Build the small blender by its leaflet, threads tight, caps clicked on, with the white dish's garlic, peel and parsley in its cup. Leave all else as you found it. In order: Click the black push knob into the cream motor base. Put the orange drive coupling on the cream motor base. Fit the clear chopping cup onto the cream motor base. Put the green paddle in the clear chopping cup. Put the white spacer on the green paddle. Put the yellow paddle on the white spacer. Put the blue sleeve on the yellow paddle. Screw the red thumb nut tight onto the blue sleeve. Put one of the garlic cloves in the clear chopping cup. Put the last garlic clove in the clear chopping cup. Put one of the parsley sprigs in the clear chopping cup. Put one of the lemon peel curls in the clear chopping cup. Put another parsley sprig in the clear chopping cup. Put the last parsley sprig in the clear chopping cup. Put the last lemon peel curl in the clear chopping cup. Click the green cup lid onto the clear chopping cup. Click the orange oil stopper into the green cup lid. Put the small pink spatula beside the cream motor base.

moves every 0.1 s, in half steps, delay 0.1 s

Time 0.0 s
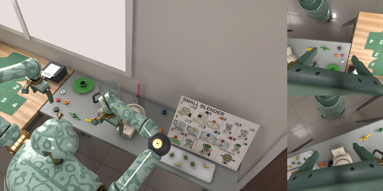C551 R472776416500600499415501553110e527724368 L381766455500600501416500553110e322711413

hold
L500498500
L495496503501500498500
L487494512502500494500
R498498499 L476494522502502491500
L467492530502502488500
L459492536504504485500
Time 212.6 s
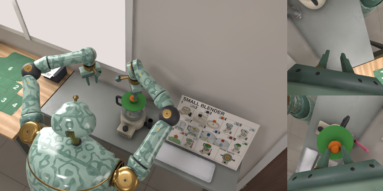C551 R500767462499600500473500596038e538721400 L438782496500600499410500457036e371734469

R564470462500500500504
R587480448
R603488438500500500505
R612494433
R614498431498500499504
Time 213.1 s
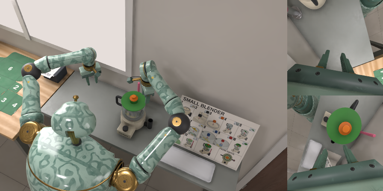C551 R520761451499600500473499596050e553719384 L438782496500600499410500457036e371734469

R608500434
R602502439498500499506
R587502448
R570502457
R549502471
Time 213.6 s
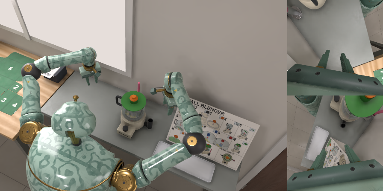C551 R546762436499600500473499596060e563722366 L438782496500600499410500457036e371734469

R531500482
R516500490
hold
hold
R498498499
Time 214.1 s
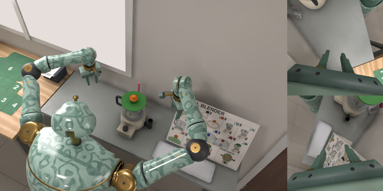C551 R552762433499600500473500596060e564723363 L438782496500600499410500457036e371734469

hold
B502499496
B505496488
B510491476
B515487466
B518485460
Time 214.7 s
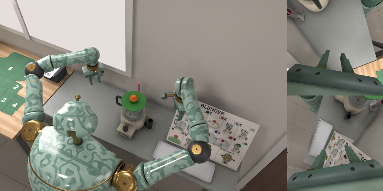C551 R557762430500600500476500597060e566723360 L444782496501600499408500460036e377734472

B518486459
B516487463
B512490471
B507494483
hold
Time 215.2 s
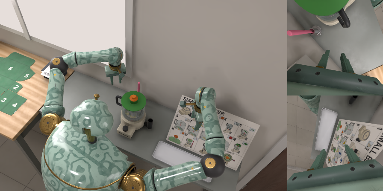C551 R577762417499600500489500599060e576723346 L475782498500600499404500473036e404734482

hold
R496498499
hold
hold
hold
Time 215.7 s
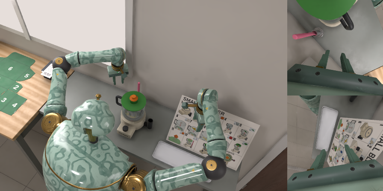C551 R578762416499600500490500600060e577723345 L477782498500600499404500474036e406734483

hold
hold
hold
L510494495
L522488490
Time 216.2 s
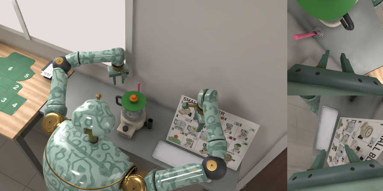C551 R578762416499600500490500600060e577723345 L477782498500600499404500474036e406734483

L544478482
L563470478
L582464481
L591466488
L587476506
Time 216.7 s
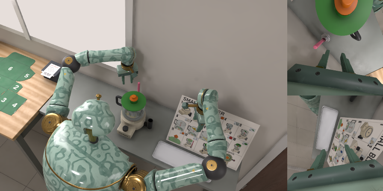C551 R578762416500600500490500600060e577723345 L492775494500600499404500474036e419730481

L573490520
L550508524
L529522522503500500500
L511524515
L502518504
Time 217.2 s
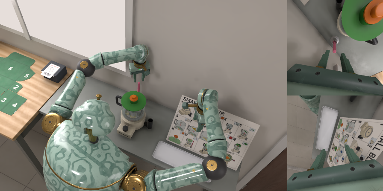C551 R578762416500600500490500600060e577723345 L506776498499600499404499474036e438731476

L498510499
L498504499
hold
hold
L498512499
L498526499
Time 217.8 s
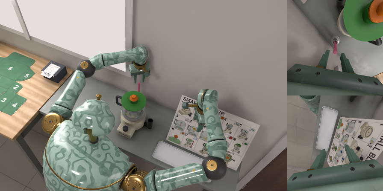C551 R578762416499600500490500600060e577723345 L506778499500600500404500474036e438732477

L498544499
L498554499500500497500
L500554497
L500544500
L501532498
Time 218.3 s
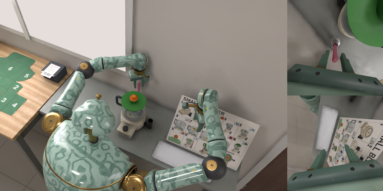C551 R578762416499600500490500600060e577723345 L506791498501600500404501474036e436738479

L498520499
L498510499
hold
hold
L498498499500500500464
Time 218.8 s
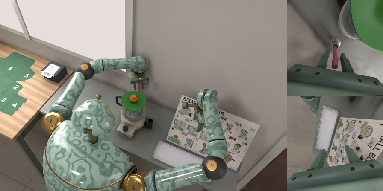C551 R578762416499600500490500600060e577723345 L506795498501600500404501474036e435741480

hold
hold
L500498500
L500496500
L498484499
